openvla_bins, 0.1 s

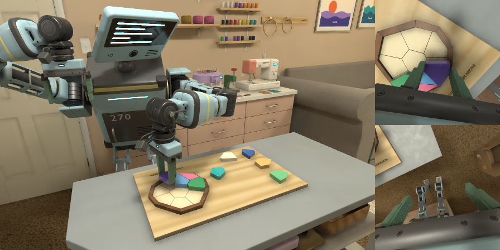R -381 -88 718, 3 94 35, -98 10 -18, 110. L -65 155 685, 3 93 36, -61 -27 75, 50. Camera 1302, -3 -94 -35

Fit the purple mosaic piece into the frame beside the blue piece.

128 128 128 128 128 128 255 128 130 129 128 128 128 93
